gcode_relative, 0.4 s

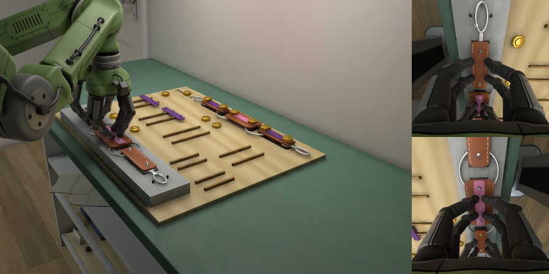R 312 -5 61, 0 0 -100, -100 0 0, 3, tips 19 -9 147, 18 10 147, -18 10 147, -18 -11 147. L 314 123 61, 0 0 -100, 100 -1 0, 16, tips 19 14 147, 18 -18 147, -18 -18 147, -18 16 147. Base. Camera -7 -791 442, 54 72 -43, 81 -59 2

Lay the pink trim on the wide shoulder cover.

T1 G91 G1 X0.0 Y-0.2 Z-1.2 A0.0 B0.0 C0.0 S0.0
T2 G91 G1 X0.5 Y-0.7 Z-2.2 A0.0 B0.0 C0.0 S1.1
T2 M100 (ring) 0.0 1.3 -0.2
